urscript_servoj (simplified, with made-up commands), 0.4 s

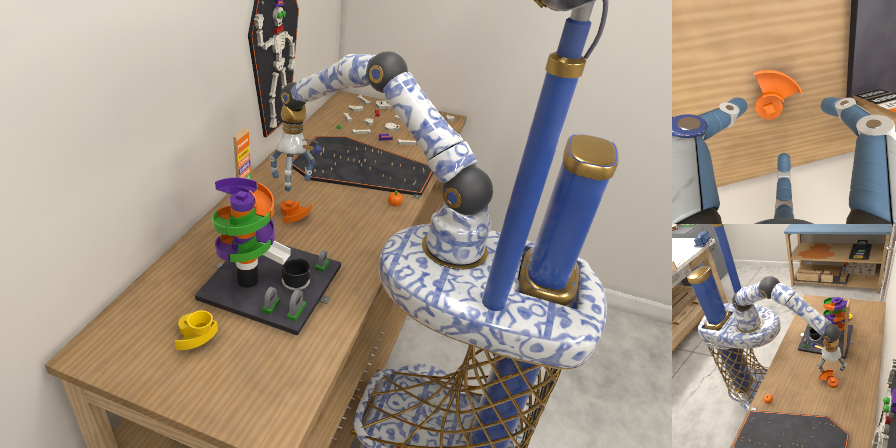R joints 28 50 12 74 -2 61 -67, 588 -164 132, -2 15 -99, 66 74 9, 93, tips 0 -54 146, 47 27 147, -47 27 147. Torso joints 577. Base. Camera -28 1091 999, 28 -75 -59, -93 -38 5
servoj([0.4874, 0.8737, 0.2172, 1.2917, -0.0411, 1.0586, -1.1686])
rq_move(88)
set_thumb([0.000, -0.054, 0.146])
set_index([0.047, 0.027, 0.147])
set_middle([-0.047, 0.027, 0.147])
set_torso([0.577])
set_base([0.000, 0.000, 0.0000])

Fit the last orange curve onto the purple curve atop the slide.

servoj([0.5029, 1.0116, 0.2255, 1.1969, -0.0598, 1.0187, -1.2521])
set_thumb([0.000, -0.055, 0.146])
set_index([0.048, 0.028, 0.147])
set_middle([-0.047, 0.028, 0.147])
set_base([0.000, 0.000, 0.0001])
